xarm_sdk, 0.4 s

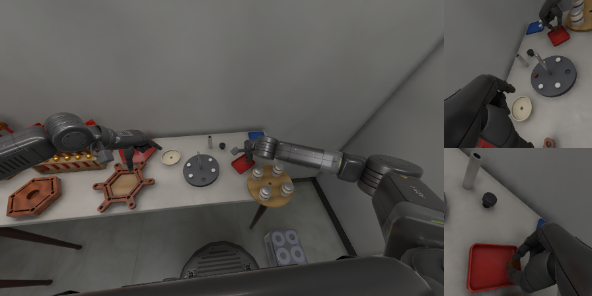R 493 -171 49, -1 0 -100, 100 2 -1, 6, tips 15 31 124, 16 59 126, 6 45 63, -10 43 56, -22 42 51. L 423 225 203, 0 0 -100, -69 72 0, 72, tips 15 12 123, 15 -106 124, 6 -44 75, -10 -40 66, -22 -39 60. Base. Head -6 50. Camera 73 -7 654, 63 -6 -78, -10 -99 0
right.set_servo_cartesian([493.1, -170.5, 48.8, -179.5, 0.0, 90.9])
right.set_gripper_position(51)
right.move_thumb(15.3, 31.4, 124.2)
right.move_index(15.6, 59.1, 125.9)
right.move_middle(6.4, 45.3, 62.9)
right.move_ring(-10.0, 42.6, 55.8)
right.move_little(-22.0, 42.0, 51.0)
left.set_servo_cartesian([422.5, 224.9, 203.0, -180.0, 0.0, -136.3])
left.set_gripper_position(640)
left.move_thumb(15.3, 12.4, 122.9)
left.move_index(15.0, -105.7, 123.7)
left.move_middle(6.5, -43.9, 74.5)
left.move_ring(-10.1, -40.1, 66.1)
left.move_little(-21.6, -38.7, 59.9)
base.move(0.0, 0.0, 0.0)
head.move(-5.7, 50.2)

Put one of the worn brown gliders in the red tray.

right.set_servo_cartesian([498.0, -168.9, 40.7, -180.1, 0.1, 90.1])
right.set_gripper_position(0)
right.move_thumb(16.0, 42.9, 121.0)
right.move_index(17.3, 46.8, 121.6)
right.move_middle(6.4, 45.3, 62.7)
right.move_ring(-10.1, 42.9, 55.6)
right.move_little(-21.5, 41.7, 51.0)
left.set_servo_cartesian([422.4, 224.7, 203.3, -179.9, 0.0, -136.3])
left.move_thumb(15.1, 12.0, 123.3)
left.move_index(15.3, -105.0, 123.9)
left.move_middle(6.5, -43.9, 74.6)
left.move_little(-21.3, -38.7, 60.0)
head.move(-5.7, 50.1)
